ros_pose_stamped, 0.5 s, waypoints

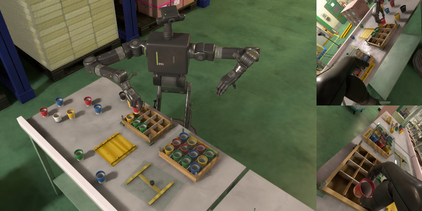R 404 -150 965, -1 0 -100, 55 83 -1, 41, tips 15 18 124, 24 74 125, 7 74 125, -10 41 61, -22 40 55. L 353 400 1117, 0 1 -100, -50 87 0, 96, tips 15 12 123, 21 -106 124, 4 -106 125, -13 -107 122, -28 -104 102. Base. Camera 1808 300 2265, -73 -16 -66, -18 98 -4
right_pose: {position: {x: 0.4044, y: -0.1497, z: 0.9649}, orientation: {x: -0.290, y: -0.957, z: 0.003, w: 0.003}}
right_gripper: {position: 0.0406}
right_thumb: {thumb_x: 0.0151, thumb_y: 0.0184, thumb_z: 0.1241}
right_index: {index_x: 0.0242, index_y: 0.0743, index_z: 0.1248}
right_middle: {middle_x: 0.0065, middle_y: 0.0737, middle_z: 0.1254}
right_ring: {ring_x: -0.0096, ring_y: 0.0410, ring_z: 0.0608}
right_little: {little_x: -0.0216, little_y: 0.0404, little_z: 0.0550}
left_pose: {position: {x: 0.3528, y: 0.4002, z: 1.1172}, orientation: {x: -0.258, y: 0.966, z: 0.002, w: 0.001}}
left_gripper: {position: 0.0960}
left_thumb: {thumb_x: 0.0151, thumb_y: 0.0120, thumb_z: 0.1231}
left_index: {index_x: 0.0211, index_y: -0.1057, index_z: 0.1242}
left_middle: {middle_x: 0.0040, middle_y: -0.1062, middle_z: 0.1253}
left_ring: {ring_x: -0.0126, ring_y: -0.1069, ring_z: 0.1215}
left_little: {little_x: -0.0281, little_y: -0.1044, little_z: 0.1022}
base: {forward: 0.0000, left: 0.0000, turn_left: 0.000}

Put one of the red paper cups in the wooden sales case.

right_pose: {position: {x: 0.4042, y: -0.1491, z: 0.9621}, orientation: {x: -0.293, y: -0.956, z: 0.000, w: 0.002}}
right_gripper: {position: 0.0256}
right_thumb: {thumb_x: 0.0153, thumb_y: 0.0232, thumb_z: 0.1235}
right_index: {index_x: 0.0237, index_y: 0.0726, index_z: 0.1249}
right_middle: {middle_x: 0.0065, middle_y: 0.0719, middle_z: 0.1248}
right_ring: {ring_x: -0.0097, ring_y: 0.0412, ring_z: 0.0608}
right_little: {little_x: -0.0213, little_y: 0.0399, little_z: 0.0551}
left_pose: {position: {x: 0.3521, y: 0.3993, z: 1.1177}, orientation: {x: -0.258, y: 0.966, z: 0.002, w: 0.001}}
